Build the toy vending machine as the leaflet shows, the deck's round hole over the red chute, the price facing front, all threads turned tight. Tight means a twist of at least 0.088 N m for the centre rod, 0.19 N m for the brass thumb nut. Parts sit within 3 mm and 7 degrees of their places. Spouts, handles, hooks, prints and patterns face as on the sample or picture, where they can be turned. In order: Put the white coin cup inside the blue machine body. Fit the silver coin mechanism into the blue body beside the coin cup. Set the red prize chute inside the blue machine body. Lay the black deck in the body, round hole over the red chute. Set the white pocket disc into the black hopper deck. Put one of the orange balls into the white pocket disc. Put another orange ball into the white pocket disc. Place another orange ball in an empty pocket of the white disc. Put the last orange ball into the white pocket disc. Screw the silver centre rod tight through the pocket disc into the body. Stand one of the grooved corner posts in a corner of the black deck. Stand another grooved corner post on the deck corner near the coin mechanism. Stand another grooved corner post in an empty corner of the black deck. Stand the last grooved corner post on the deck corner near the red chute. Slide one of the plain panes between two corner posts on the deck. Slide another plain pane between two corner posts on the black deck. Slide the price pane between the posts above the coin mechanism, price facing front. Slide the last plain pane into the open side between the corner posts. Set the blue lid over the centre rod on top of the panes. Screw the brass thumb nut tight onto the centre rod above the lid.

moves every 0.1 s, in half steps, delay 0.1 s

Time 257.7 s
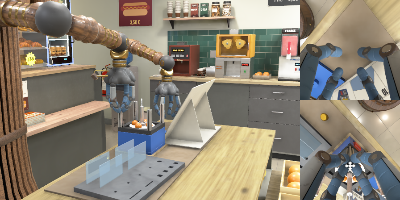C511 R469576596500600500542500591011t500485678i516500678m500515678r485500677e427487502 L524605696500600500541500591054t500536679i537500679m500463679r464500679e450502762

R496502499t500513493i481500488m500480488r518500489
Rt500515492i478500487m500478486r521500487
R499500499t500516490i476500484m500476484r523500485
R499498499i476500485
R496500499t500514492i479500487m500478486r521500487
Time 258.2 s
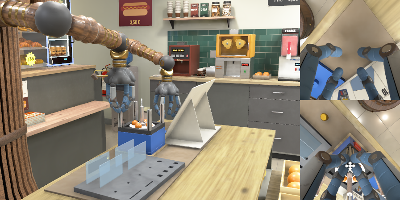C511 R469576595499600500542500591010t500485678i515500677m500515678r485500677e427487502 L524605696500600500541500591054t500536679i537500679m500463679r464500679e450502762

R496498501t500511494i484500491m500483490r516500491
R497496503i482500490m500482489r517500490
R499498501i484500490m500483490r516500491
R499500499i483500490
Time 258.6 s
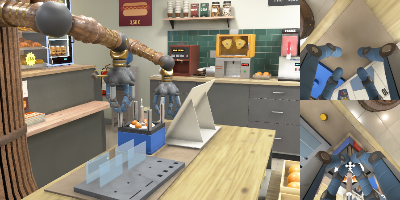C511 R469576596500600500542500591011t500485678i516499678m500515678r485500677e427487502 L524605696500600500541500591054t500536679i537500679m500463679r464500679e450502762

R497502497
R497502497
R497502500t500512493i482500489m500482489r517500489
Rt500514492i480500487m500479487r520500487
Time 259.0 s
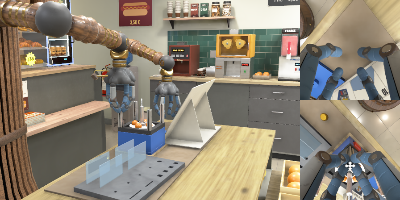C511 R469576596500600500542500591011t500485678i515499678m500515678r485500677e427488502 L524605696500600500541500591054t500536679i537500679m500463679r464500679e450502762

R500500497t500515491i477500486m500477486r522500486
Rt500516490i476500484m500476484r523500485
R500498497t500514492i479500487m500478487r521500487
R497496497t500512494i483500490m500482490r517500490
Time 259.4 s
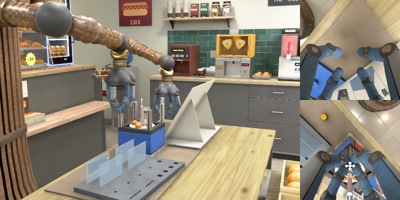C511 R469576596499600500542500591010t500485678i515499677m500515678r485500677e427488502 L524605696500600500541500591054t500536679i537500679m500463679r464500679e450502762

R496496496t500511494i484500490m500483490r516500490
R496498496
R496502499r516500490
hold
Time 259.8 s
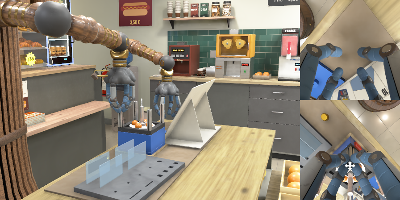C511 R469576595500600500542500591011t500485679i516499678m500515678r485500677e426488502 L524605696500600500541500591054t500536679i537500679m500463679r464500679e450502762

R497502500t500512493i482500490m500482489r517500490
R499504499t500511494i483500491m500483490r516500491
R497500500t500513493i481500489m500481488r519500489
R493498498t500515491i479500486m500478486r521500486
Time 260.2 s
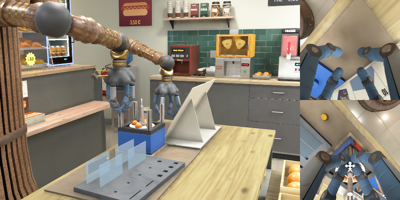C511 R469576595500600500542500591011t500485679i516499678m500515678r485500677e427488502 L524605696500600500541500591054t500536679i537500679m500463679r464500679e450502762

R494500497t500514492i480500487m500480487r520500487
R496498499t500511493i484500490m500483490r516500490
R497496503
R497498503
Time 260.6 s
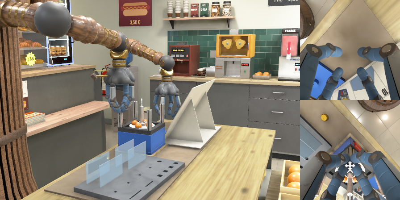C511 R468576595500600500542500591011t500484678i516499678m500515678r485500677e427488502 L524605695500600500541500591054t500536679i537500679m500463679r464500679e450502762

R496502501m499484490
hold
R496502499t500512493i482500489m499482489r517500489
R497502497t500511494i483500490m500484490r516500490
R497500497t500513493i481500489m500481489r518500489
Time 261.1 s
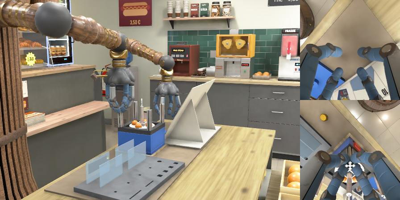C511 R468576596500600500542500591011t500485678i516499678m500515678r485500677e427488502 L524605696500600500541500591054t500536679i537500679m500463679r464500679e450502762

R500498500t500515492i479500487m500479487r521500487
R499498501t500516490i476500485m500476485r523500485
R499496501t500512493i482500489m500482489r517500490
R499496501t500511494i484500490m500484490r516500491
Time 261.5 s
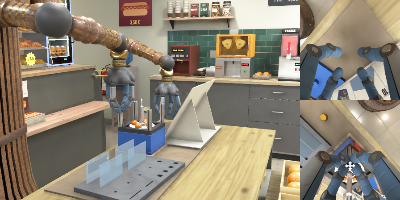C511 R468576596499600500542500591010t500485678i515499678m500515678r485500677e427488502 L524605695500600500541500591054t500536679i537500679m500463679r464500679e450502762

hold
R497500500
R499502499
R499504499
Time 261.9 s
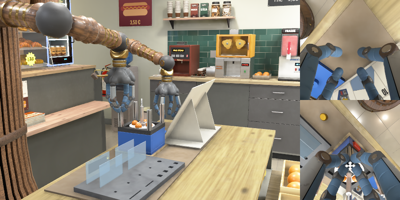C511 R469576596500600500542501591011t500485678i516499678m500515678r485500677e427488502 L524605696500600500541500591054t500536679i537500679m500463679r464500679e450502762

Rt500512493i482500489m500482489r518500489
Rt500514492i480500488m500480488r520500488
Rt500516491i478500486m500478486r522500486
R499498499t500516490i477500485m500476485r523500485
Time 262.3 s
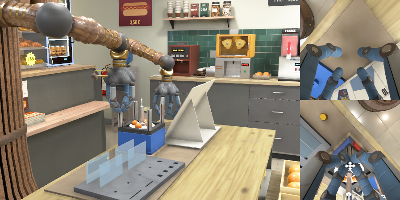C511 R469576596500600500542501591010t500485678i515499677m500515677r485500677e427488502 L524605696500600500541500591054t500536679i537500679m500463679r464500679e450502762

R501498499
Rt500514492i479500487m499479487r521500487
R499496499t500511494i484500491m499483490r516500490
hold
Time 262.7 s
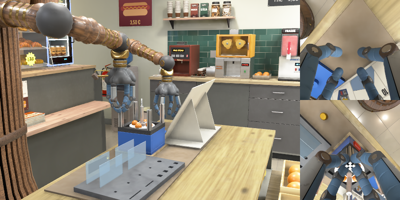C511 R469576596499600500542501591010t500485678i515499677m500515678r485500677e427488502 L524605696500600500541500591054t500536679i537500679m500463679r464500679e450502762

R497500497
R497502497
R499502499
R499504499
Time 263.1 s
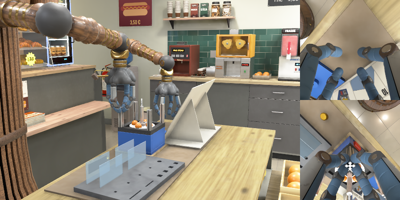C511 R469576596499600500542500591011t500485678i516499678m500515678r485500677e427488502 L524605696500600500541500591054t500536679i537500679m500463679r464500679e450502762

Ri482500489m500482489r518500489
R497502500t500514492i480500488m500480487r520500488
R499498499t500515491i478500486m500477486r522500486
R500498494t500516490i476500485m500476484r523500484
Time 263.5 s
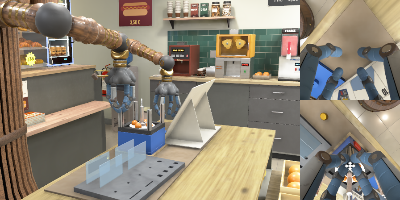C511 R469576596499600500542501591010t500485678i515499677m500515678r485500677e427488502 L524605696500600500541500591054t500536679i537500679m500463679r464500679e450502762

R499498496t500514492i479500487m499479487r521500487
R497496497t500511494i484500491m499484490r516500490
R496496499
R496500499
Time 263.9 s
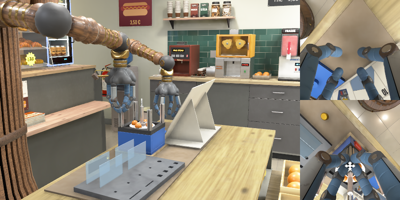C511 R469576595499600500542500591011t500485678i516499678m500515678r485500677e427488502 L524605696500600500541500591054t500536679i537500679m500463679r464500679e450502762

hold
R499502499
R499502499
R496502499t500512493i483500489m500482489r518500489
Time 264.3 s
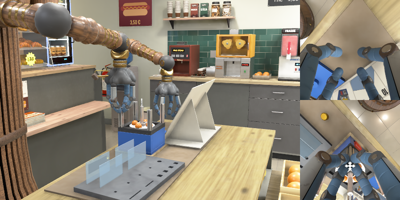C511 R469576595499600500542500591011t500485678i516499678m500515678r485500677e426488502 L524605696500600500541500591054t500536679i537500679m500463679r464500679e450502762

Rt500514492i480500488m500480488r520500487
R497500497t500515491i478500486m500477486r523500486
R496498496t500516490i477500485m500476484r524500484
Rt500514492i479500488m500479487r521500487
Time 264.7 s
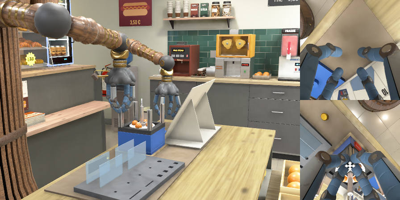C511 R469576595499600500542500591010t500485678i515499677m500515677r485500677e426488502 L524605696500600500541500591054t500536679i537500679m500463679r464500679e450502762

R494496497t500511494i484500491m499484491r516500490
R493496498
R494498500
R497502500
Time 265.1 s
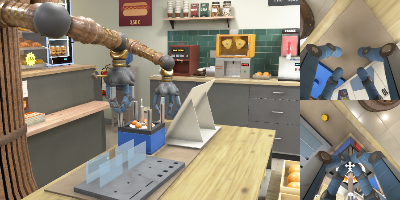C511 R468576595500600500542500591011t500485679i516499678m500515678r485500677e426488501 L524605696500600500541500591054t500536679i537500679m500463679r464500679e450502762

hold
R496502499
R497504500
R499502499t500513492i481500488m500481488r519500488
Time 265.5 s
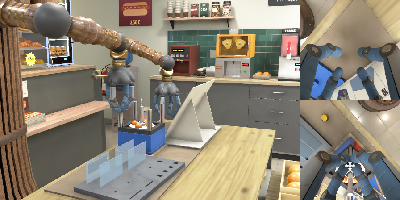C511 R469576595500600500542500591011t500485679i516499678m500515678r485500677e426489501 L524605696500600500541500591054t500536679i537500679m500463679r464500679e450502762

R497500497t500515492i479500487m500479487r521500487
R494498500t500516490i476500485m500476485r524500484
hold
R494498500t500512493i483500490m499483490r518500489
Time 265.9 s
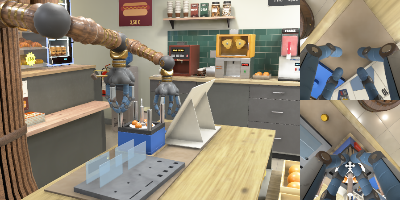C511 R468576595500600500542500591010t500485678i515499677m500515677r485500677e426489501 L524605695500600500541500591054t500536679i537500679m500463679r464500679e450502762

R494496500t500511494i484500491m499484491r516500490
hold
R497500500
R497502500
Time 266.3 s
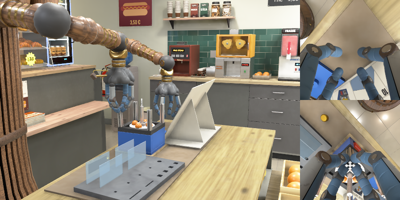C511 R468576595500600500542500591011t500485679i516499678m500515678r485500677e426489501 L524605696500600500541500591054t500536679i537500679m500463679r464500679e450502762

R497502500
hold
Rt500512493i482499489m500483489r518500489
R499502499t500514492i480499488m500480488r520500488
R497500500t500516491i477500486m500478486r522500486
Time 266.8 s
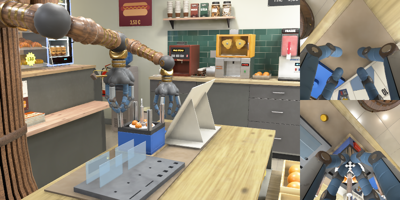C511 R468576595500600500542500591011t500485679i516499678m500515677r485500677e426489502 L524605696500600500541500591054t500536679i537500679m500463679r464500679e450502762

R496498501t500517490i476500485m499477486r523500485
R497498503t500515491i479500486m499479487r521500486
R499496504t500511494i484500490m499484491r516499490
hold
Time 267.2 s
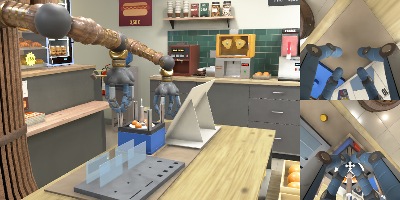C511 R468576596500600500542501591010t500485678i515499678m500515678r485500677e427489502 L524605695500600500541500591054t500536679i537500679m500463679r464500679e450502762

R497500500
Ri483499490
R499502499
R499502499
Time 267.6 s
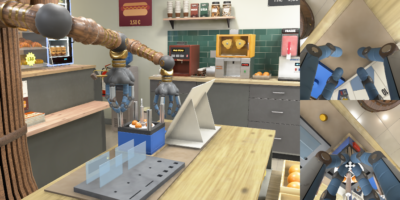C511 R468576596500600500542501591011t500485679i516499678m500515678r485499677e427489502 L524605696500600500541500591054t500536679i537500679m500463679r464500679e450502762

Rt500512493m500483490r518500490
R496502499t500514492i480499488m500480488r520500488
R497500500t500516491i477499486m500478486r522500486
R500498500t500517490i476499485m500477485r524500485
Rt500515491i479500487m500479487r521500487
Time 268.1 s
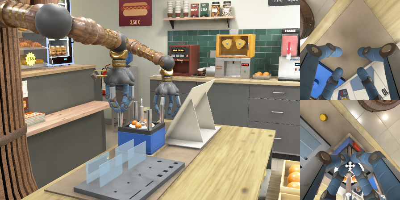C511 R468576596500600500542501591010t500485679i515499678m500515678r485500677e427489502 L524605696500600500541500591054t500536679i537500679m500463679r464500679e450502762

R500496500t500511493i484499490m500484490r516500490
hold
R499500501
Ri483500490m499484491
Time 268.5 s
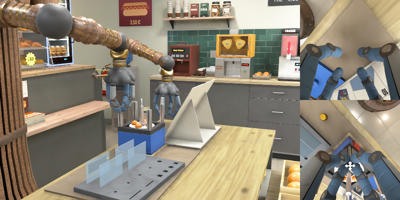C511 R469576596499600500542501591011t500485678i516499678m500515678r485500677e427489503 L524605696500600500541500591054t500536679i537500679m500463679r464500679e450502762

R499502499
R499502499
Rt500512493i482500489m500483489r518499489
R497502497t500514492i480499487m500480487r520499487
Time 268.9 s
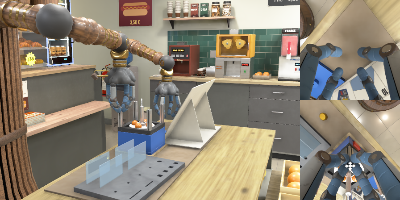C511 R469576597500600500542501591011t500485678i516499678m500515678r485500677e427489503 L524605696500600500541500591054t500536679i537500679m500463679r464500679e450502762

Rt500515491i477499486m500478486r522499486
R499498499t500516491i476500485m500477486r524500485
R499500499
Rt500515492i479500487m499480488r521500487
R497502500t500512494i483500490m499483490r518500490
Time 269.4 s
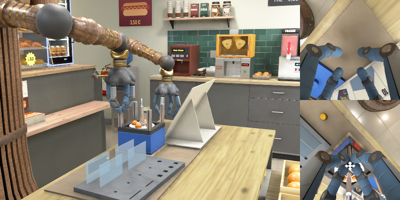C511 R469576596499600500542501591010t500485678i515499677m500515678r485500677e427489503 L524605696500600500541500591054t500536679i537500679m500463679r464500679e450502762

R497504500t500514492i480500488m499481488r520500487
Rt500516491i478500486m500478486r523500485
R499504499t500517490i477500485m500477485r524500484
R500500497
Rt500516490
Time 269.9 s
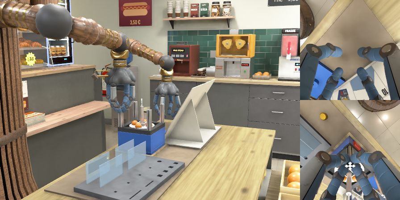C511 R469576596499600500542501591010t500485678i515499677m500515678r485500677e427489503 L524605696500600500541500591054t500536679i537500679m500463679r464500679e450502762

R497502500
hold
R497504500
hold
R499502499
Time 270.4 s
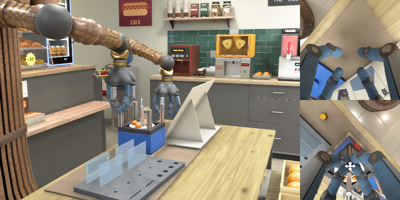C511 R469576596500600500542501591010t500485678i515499677m500515678r486500677e427489503 L524605696500600500541500591054t500536679i537500679m500463679r464500679e450502762

R499500496
R500498497
hold
R497502500t500512493i483499490m499483490r518499489
Rt500511494i484499491m499484491r517499490
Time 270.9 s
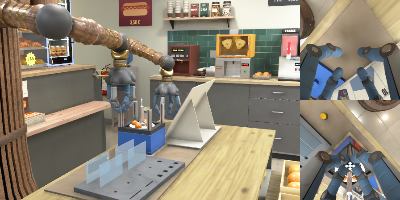C511 R470576596499600500542501591010t500485678i515499677m500515678r485500677e427489502 L524605696500600500541500591054t500536679i537500679m500463679r464500679e450502762

Rt500512493i483499490m499483490r518499489
R499502499t500514492i480500488m499480488r520499487
R500500494t500516491i478500486m499478486r523499485
R499500493t500516490i477500485m499477485r524500484
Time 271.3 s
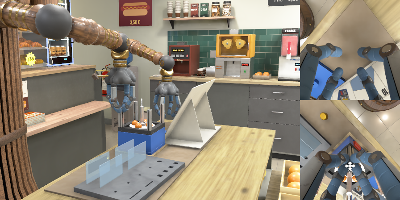C511 R469576596499600500542501591010t500485678i515499677m500515678r485499677e427489502 L524605696500600500541500591054t500536679i537500679m500463679r464500679e450502762

R499498496
R496496496t500515491i479499487m499479487r521500486
R496498496t500514492i480499488m499481488r520499487
R496500499t500511494i484499491m499484491r517499490
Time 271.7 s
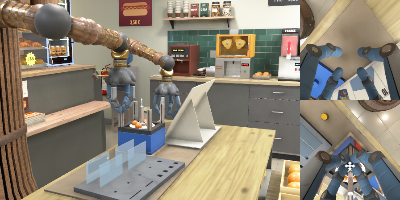C511 R469576595499600500542500591010t500485678i515499677m500515678r485500677e426489502 L524605696500600500541500591054t500536679i537500679m500463679r464500679e450502762

R497502500
hold
R499504499t500512493i483500490m499483490r518500489
Rt500514492i480500488m499481488r521500487
R496500499t500516491i478500486m499478486r523500485
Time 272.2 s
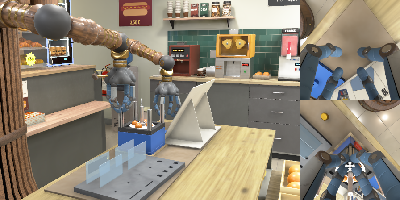C511 R469576595500600500542500591011t500485679i515499678m500515678r485499677e426489502 L524605696500600500541500591054t500536679i537500679m500463679r464500679e450502762

R494498497t500517490i477499485m499477485r524500484
R496498496t500515491i479499487m499480487r522500486
R496496496t500511494i484499491m499485491r517499490
R494496500
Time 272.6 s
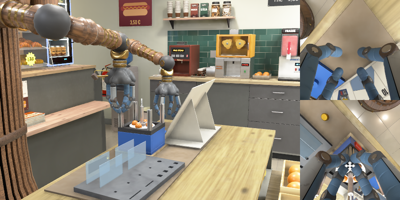C511 R469576595500600500542500591010t500485679i515499677m500515677r485499677e426489501 L524605695500600500541501591054t500536679i537500679m500463679r464500679e450502762

R494500500
Rt500512493
R497502500
hold
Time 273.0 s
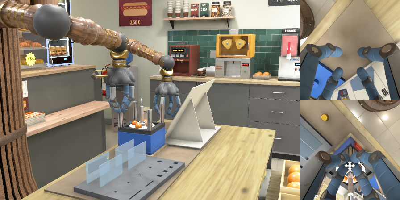C511 R469576595500600500542500591011t500484679i516499678m500515678r485499677e426490501 L524605696500600500541500591054t500536679i537500679m500463679r464500679e450502762

R499502499t500513493i483500490m499484491r518500489
R497502497t500514492i480500488m499481489r521500487
R493500498t500516490i478500486m499479487r523500485
R493498501t500517490i477499485m499477486r524500484
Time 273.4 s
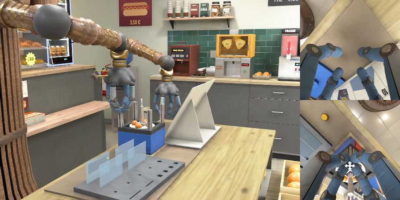C511 R469576595500600500542500591011t500484679i515499678m500515678r485499677e426490501 L524605696500600500541500591054t500536679i537500679m500463679r464500679e450502762

hold
R496496499t500512493i483499490m499484490r518500489
R494496500i484499491m499485491r517500490
hold
